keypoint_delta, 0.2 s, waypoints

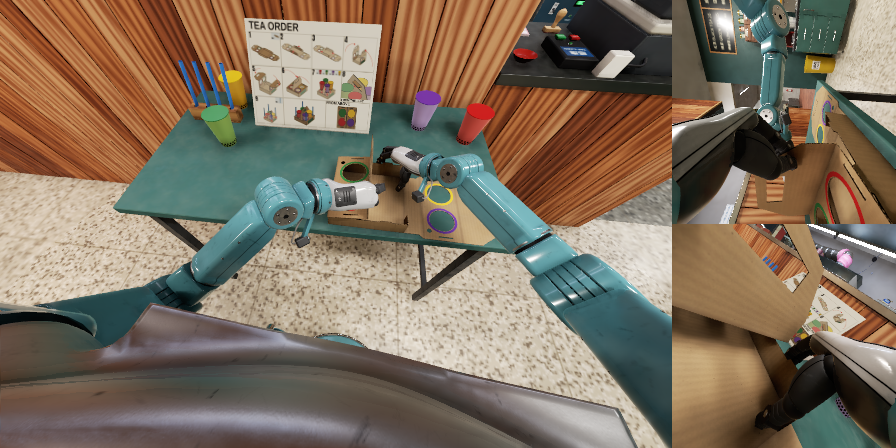R 161 500 470, -18 94 29, -51 -34 79, 84, tips 14 -3 125, 21 96 125, 4 96 126. L 77 404 321, 39 65 66, -91 37 18, 0, tips 15 -38 124, 21 -48 125, 4 -51 125. Base. Camera 533, 0 86 51, 100 0 0

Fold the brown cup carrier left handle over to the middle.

R500508498498499507502501498t501502500i500500500m500500500 L501503501500500500500500500t510463479i497526485m502517489
